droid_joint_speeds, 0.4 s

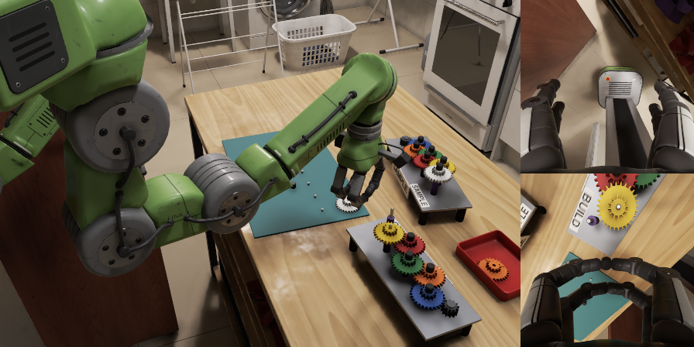R joints 31 -13 83 46 114 155 -85, 447 -412 138, 0 0 -100, -98 20 0, 9, tips 19 -14 131, 18 12 130, -18 6 130, -18 -6 130. L joints -12 -47 81 84 105 165 -153, 362 138 106, 0 0 -100, 0 -100 0, 126, tips 18 74 147, 18 -74 147, -18 -74 147, -18 74 147. Torso joints 753. Base. Camera -285 -589 762, 70 37 -61, 44 -90 -4

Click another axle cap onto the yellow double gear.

[0.29, 0.11, -0.11, -0.02, 0.07, -0.08, -0.04, 1.00, 0.000, 0.000, 0.000, 0.000, 0.000, 0.000, 0.000, 0.000, 0.000, 0.000, 0.000, 0.000, 0.00, 0.00, 0.00, 0.00, 0.00, 0.00, 0.00, 0.00, 0.000, 0.000, 0.000, 0.000, 0.000, 0.000, 0.000, 0.000, 0.000, 0.000, 0.000, 0.000, 0.000, 0.000, 0.000, 0.000]
